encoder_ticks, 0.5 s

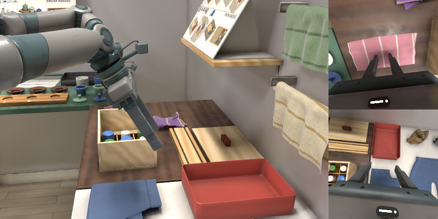R joints 111 71 -106 125 -109 74 -117, 593 -398 190, 50 -5 -87, -10 -100 0, 89. L joints 97 45 -113 117 86 -71 72, 526 226 21, 0 -1 -100, 0 -100 1, 39. Torso joints 631. Base. Camera 476 -1122 532, 18 92 -35, 98 -19 0
3307,2855,840,3469,807,2889,711,89,3149,2560,759,3384,3022,1240,2869,39,631,0,0,2048

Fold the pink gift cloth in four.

3307,2854,840,3468,807,2889,711,89,3131,2557,754,3378,3004,1251,2871,39,631,0,0,2048
